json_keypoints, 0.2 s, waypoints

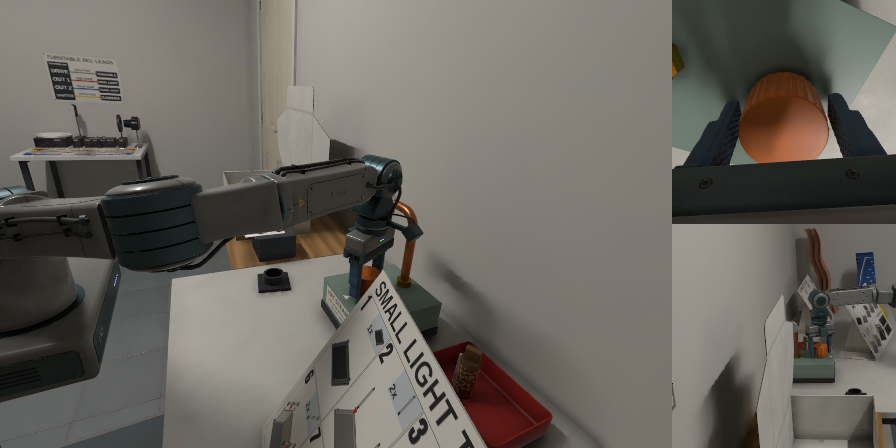R 651 -199 110, 0 -1 -100, -90 -43 0, 68. Camera 330 -661 462, 43 82 -38, 90 -44 7
{"arm": {"points": [650.8, -198.6, 229.5, 691.0, -180.4, 109.6, 611.7, -218.1, 109.4]}}

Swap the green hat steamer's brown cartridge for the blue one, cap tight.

{"arm": {"points": [650.5, -198.7, 229.6, 690.8, -180.4, 109.7, 611.6, -218.3, 109.5]}}
